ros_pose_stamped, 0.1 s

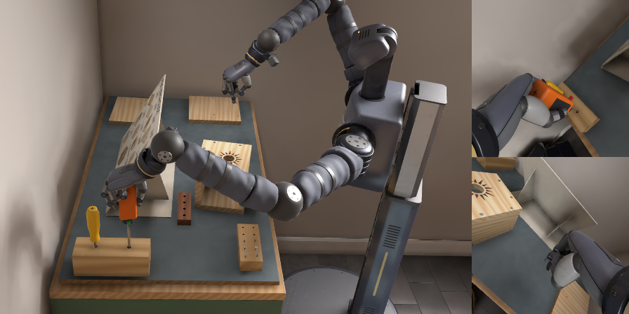R 481 -12 228, 0 0 -100, 82 57 0, 0, tips 21 44 80, 17 48 124, 6 44 74, -10 40 66, -22 38 60. L 562 625 234, 1 0 -100, -99 -11 -1, 32, tips 32 -21 123, 21 -72 126, 5 -65 124, -10 -43 56, -22 -42 51. Base. Camera 63 1581 1093, 20 -81 -55, -95 -29 8
right_pose: {position: {x: 0.4806, y: -0.0122, z: 0.2278}, orientation: {x: -0.462, y: -0.887, z: -0.001, w: 0.002}}
right_gripper: {position: 0.0000}
right_thumb: {thumb_x: 0.0210, thumb_y: 0.0444, thumb_z: 0.0803}
right_index: {index_x: 0.0172, index_y: 0.0476, index_z: 0.1245}
right_middle: {middle_x: 0.0060, middle_y: 0.0438, middle_z: 0.0743}
right_ring: {ring_x: -0.0098, ring_y: 0.0401, ring_z: 0.0657}
right_little: {little_x: -0.0225, little_y: 0.0384, little_z: 0.0603}
left_pose: {position: {x: 0.5618, y: 0.6254, z: 0.2345}, orientation: {x: -0.746, y: 0.666, z: -0.004, w: 0.005}}
left_gripper: {position: 0.0323}
left_thumb: {thumb_x: 0.0322, thumb_y: -0.0215, thumb_z: 0.1235}
left_index: {index_x: 0.0212, index_y: -0.0723, index_z: 0.1256}
left_middle: {middle_x: 0.0049, middle_y: -0.0653, middle_z: 0.1241}
left_ring: {ring_x: -0.0099, ring_y: -0.0430, ring_z: 0.0557}
left_little: {little_x: -0.0219, little_y: -0.0421, little_z: 0.0507}
base: {forward: 0.0000, left: 0.0000, turn_left: 0.000}

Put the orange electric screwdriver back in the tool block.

right_pose: {position: {x: 0.4801, y: -0.0125, z: 0.2280}, orientation: {x: -0.462, y: -0.887, z: -0.001, w: 0.001}}
right_thumb: {thumb_x: 0.0208, thumb_y: 0.0444, thumb_z: 0.0801}
right_index: {index_x: 0.0172, index_y: 0.0474, index_z: 0.1245}
right_middle: {middle_x: 0.0060, middle_y: 0.0438, middle_z: 0.0742}
right_ring: {ring_x: -0.0099, ring_y: 0.0398, ring_z: 0.0662}
right_little: {little_x: -0.0225, little_y: 0.0382, little_z: 0.0608}
left_pose: {position: {x: 0.5613, y: 0.6248, z: 0.2100}, orientation: {x: -0.747, y: 0.665, z: -0.005, w: 0.004}}
left_gripper: {position: 0.0175}
left_thumb: {thumb_x: 0.0275, thumb_y: -0.0535, thumb_z: 0.1125}
left_index: {index_x: 0.0206, index_y: -0.0525, index_z: 0.1198}
left_middle: {middle_x: 0.0051, middle_y: -0.0527, middle_z: 0.1186}
left_ring: {ring_x: -0.0100, ring_y: -0.0431, ring_z: 0.0556}
left_little: {little_x: -0.0212, little_y: -0.0413, little_z: 0.0513}
